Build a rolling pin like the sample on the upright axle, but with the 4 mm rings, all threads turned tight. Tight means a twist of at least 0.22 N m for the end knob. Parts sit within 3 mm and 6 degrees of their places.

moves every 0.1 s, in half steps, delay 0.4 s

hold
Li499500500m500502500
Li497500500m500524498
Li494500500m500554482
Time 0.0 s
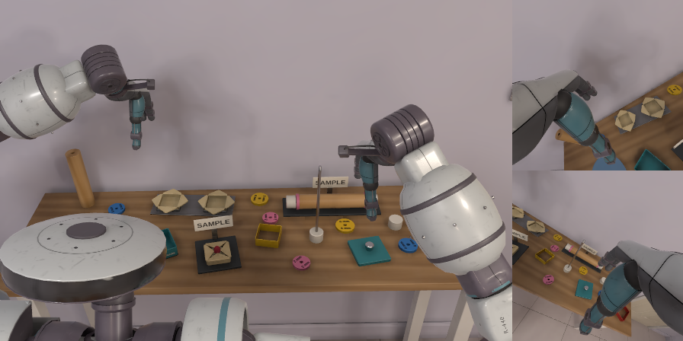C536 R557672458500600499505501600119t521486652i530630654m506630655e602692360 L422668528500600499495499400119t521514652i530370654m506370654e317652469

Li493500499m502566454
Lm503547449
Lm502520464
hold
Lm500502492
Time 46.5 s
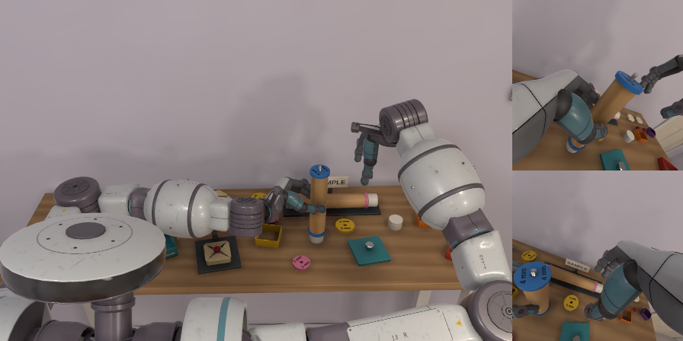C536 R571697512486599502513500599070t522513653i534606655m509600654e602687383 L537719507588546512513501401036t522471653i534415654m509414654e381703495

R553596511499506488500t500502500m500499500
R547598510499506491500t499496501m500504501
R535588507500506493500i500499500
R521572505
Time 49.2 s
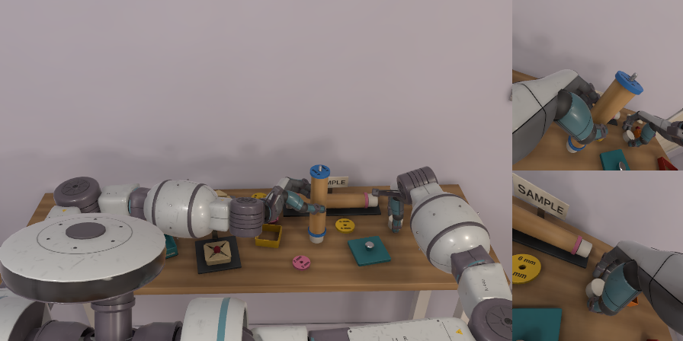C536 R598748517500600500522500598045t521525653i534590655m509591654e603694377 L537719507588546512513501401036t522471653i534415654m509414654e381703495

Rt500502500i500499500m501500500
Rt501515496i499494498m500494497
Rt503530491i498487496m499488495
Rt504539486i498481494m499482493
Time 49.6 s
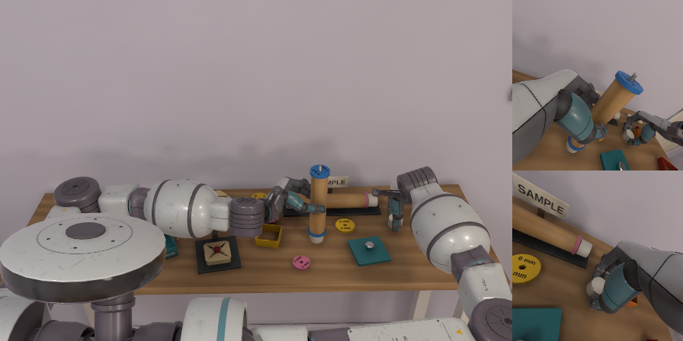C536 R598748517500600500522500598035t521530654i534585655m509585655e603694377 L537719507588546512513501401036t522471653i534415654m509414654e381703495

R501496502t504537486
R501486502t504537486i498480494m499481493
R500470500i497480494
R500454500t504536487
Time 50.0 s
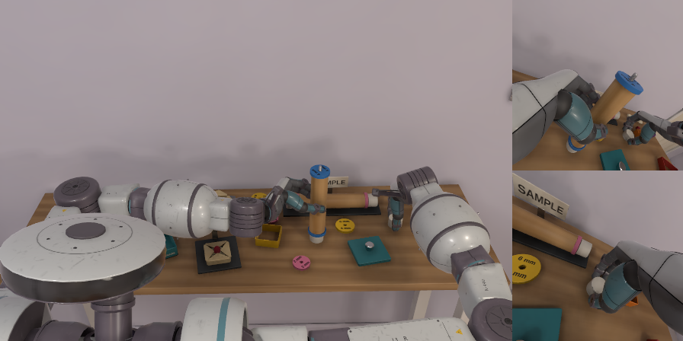C536 R598748517500600500522500598032t522532653i534584655m509584654e603694377 L537719507588546512513501401036t522471653i534415654m509414654e381703495

R500448500
R501452502
R501468502
hold
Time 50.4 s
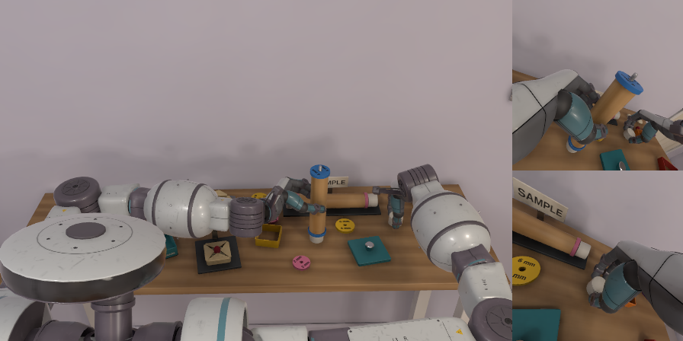C536 R598745517500600500522500598030t522533653i535584654m508584654e603693377 L537719507588546512513501401036t522471653i534415654m509414654e381703495

R500498500
hold
hold
R497490502500492500500
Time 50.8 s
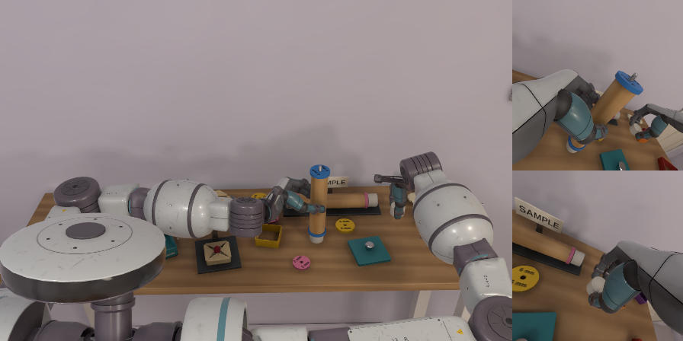C536 R598736517500600500522500598030t522533653i534584654m508584654e603692377 L537719507588546512513501401036t522471653i534415654m509414654e381703495

R492476503500484500500
R485454503500474500500
R480442503500468500500
R478434504500464500500
R478432504500462500500
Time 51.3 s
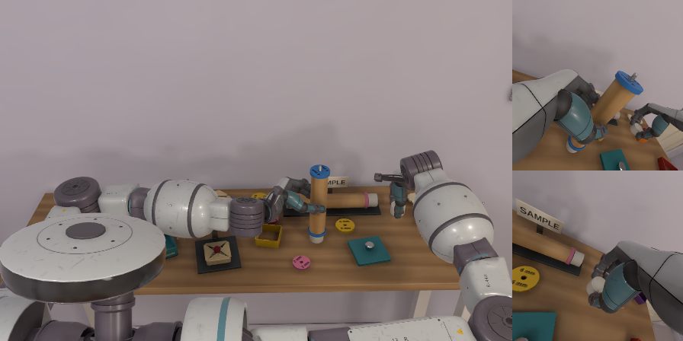C536 R598735517500600500521500598030t522533653i534583654m508584654e602692377 L537719507588546512513501401036t522471653i534415654m509414654e381703495

R478432504500460500500
R478430504500460500500
R478432504498460501500e496482535
R478432504498462501500e494482539
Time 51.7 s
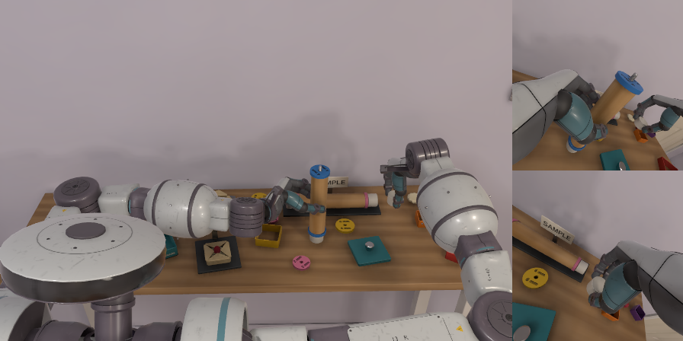C536 R594725517500600500500500600030t522533653i534583654m508584654e602690379 L537719507588546512513501401036t522471653i534415654m509414654e381703495

R478434504498462501500
R478432504500460500500
R476430505500460500500
R474434504499462498500
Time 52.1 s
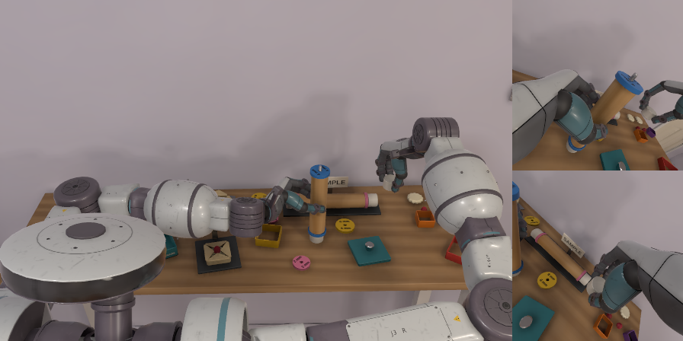C536 R590710518500600501473499596030t522533653i534583654m508584654e602686385 L537719507588546512513501401036t522471653i534415654m509414654e381703495

R472438506497462500500
R469444505497460500500
R465452506498460501500
R459460508500462500500e482480550
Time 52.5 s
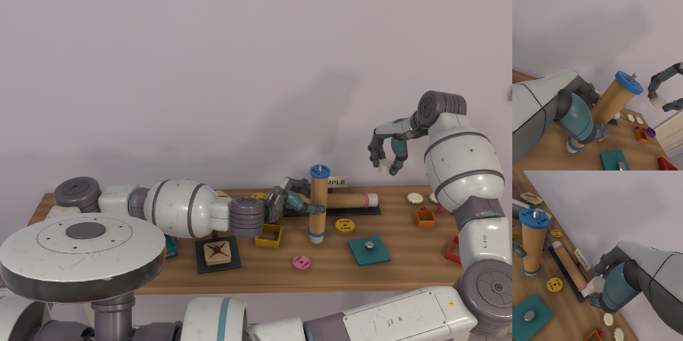C536 R585697518500600501448499585030t522533653i534583654m508584654e600682393 L537719507588546512513501401036t522471653i534415654m509414654e381703495

R451470508500462500500
R444480509499462498500
R437488509497460500500
R431494511498460501500
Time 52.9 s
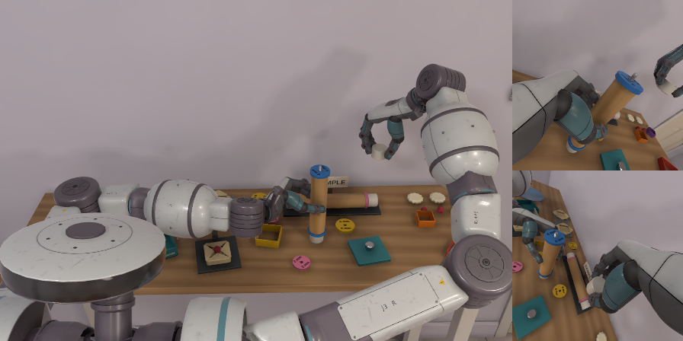C536 R579685519500600500427500568030t522533653i534584654m508584654e596675402 L537719507588546512513501401036t522471653i534415654m509414654e381703495

R429500512500462500500
R429500512500462500500
R428498510500462500500e475490551
R428498510498460501500e473496554
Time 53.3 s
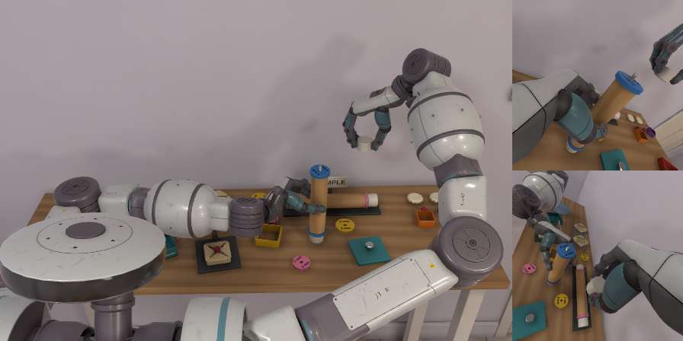C536 R568680520500600500411500546030t522533653i534584654m508584654e593672412 L537719507588546512513501401036t522471653i534415654m509414654e381703495

R427498509498460501500
R432494505500462500500
R442498493499468498500
R457496479500476500500
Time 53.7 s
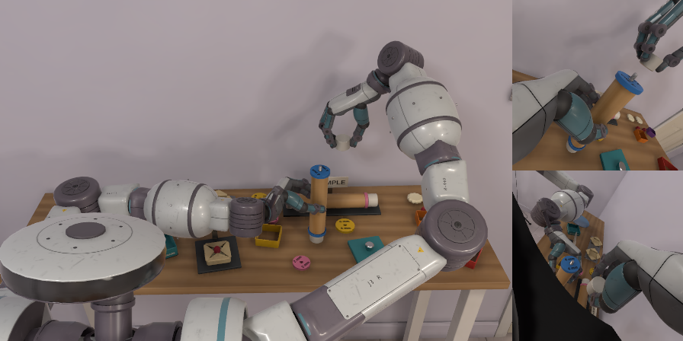C536 R554679522500600501402500520030t522533653i534583654m508584654e588669420 L537719507588546512513501401036t522471653i534415654m509414654e381703495

R478498469498486501500
R494500465498492501500
R502500476
hold
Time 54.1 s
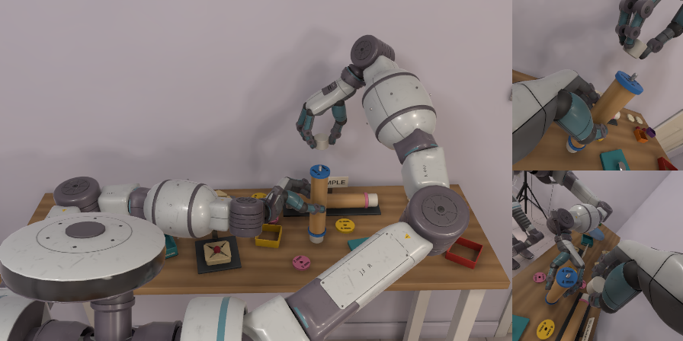C536 R540679523500600501400500494030t522533653i534584654m508584654e583668429 L537719507588546512513501401036t522471653i534415654m509414654e381703495

hold
R500502503
Rt503536487i497479494m500482493
hold
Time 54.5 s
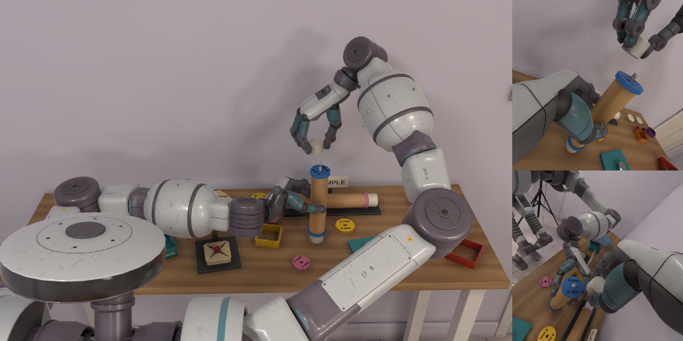C536 R537678516500600500401500487030t522533653i534583654m508584654e585668426 L537719507588546512513501401036t522471653i534415654m509414654e381703495

R502500506500504500500
R506500518500510500500
R514500532500520500500
R520502547500530500500
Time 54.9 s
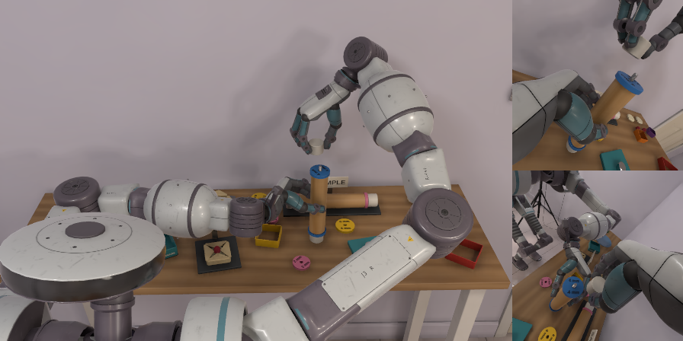C536 R537678516500600500401500487030t522533653i534583655m508584654e585668427 L537719507588546512513501401036t522471653i534415654m509414654e381703495

R523502552500536500500
R523502552501538502500
R524500539503532500500e502506499
R520500520503526500500e507506490
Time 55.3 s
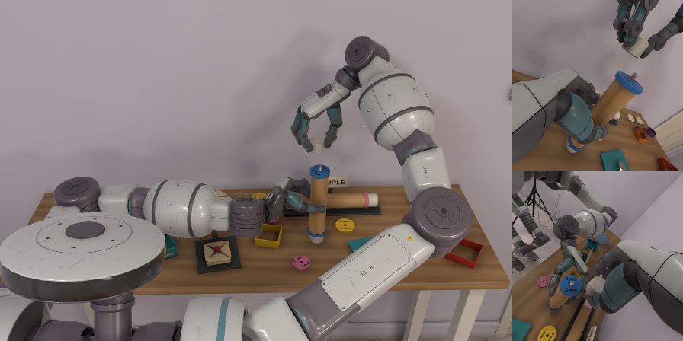C536 R538678519500600500400500494030t521533653i535583655m508584654e584668427 L537719507588546512513501401036t522471653i534415654m509414654e381703495

R512502493502524499500e519510471
R506500468500528500500
R505498449500534500500
R502500442500536500500
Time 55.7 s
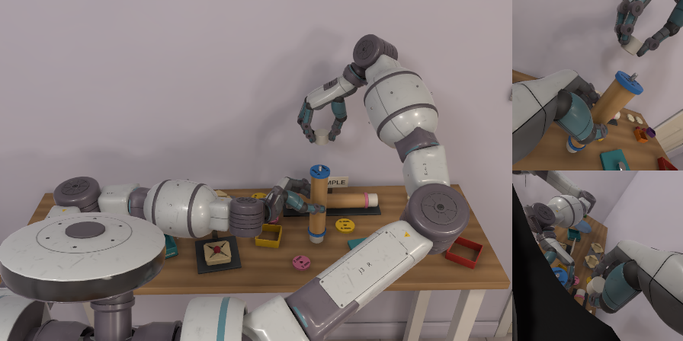C536 R542678529500600500402500518030t521533653i535583655m508584654e584667428 L537719507588546512513501401036t522471653i534415654m509414654e381703495

R500500446501534502500
R496502458501526502500
R497502472501516502500
hold
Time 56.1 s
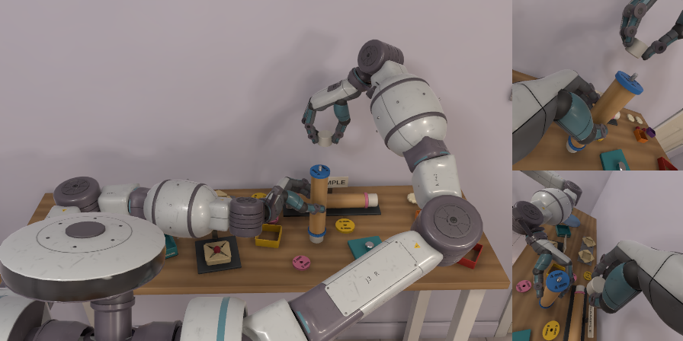C536 R544678524500600500407500536030t521533653i535583655m508584654e589669419 L537719507588546512513501401036t522471653i534415654m509414654e381703495

R502500499498502501500
hold
Ri496479493m500482493
hold
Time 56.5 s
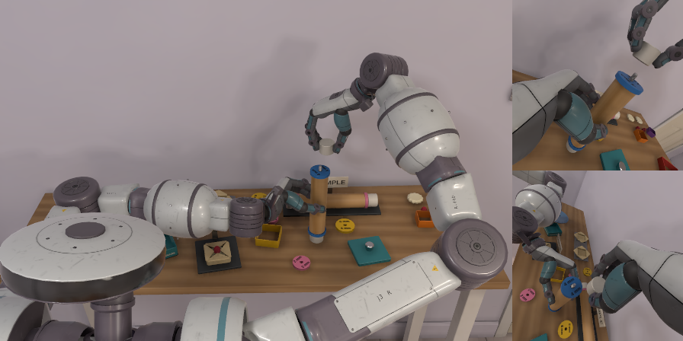C536 R544678515500600501415500553030t521533653i535583655m508584654e594672407 L537719507588546512513501401036t522471653i534415654m509414654e381703495

hold
R492504489
R485506476
R480510463
R479510461
